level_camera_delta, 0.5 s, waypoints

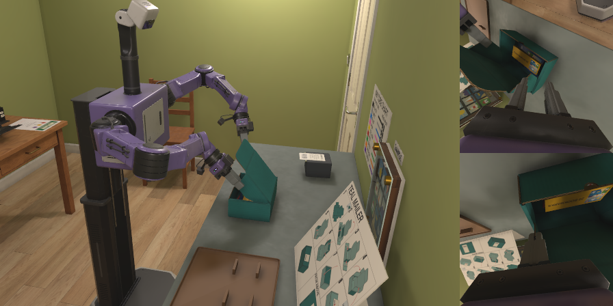R 49 660 1230, 71 69 -16, 23 -2 97, 2. L 79 627 1479, 16 80 -58, 4 58 82, 36. Base. Camera 795, 1 40 92, 100 -2 0

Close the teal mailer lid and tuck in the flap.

R500500500500500500498 L513469485434504579500
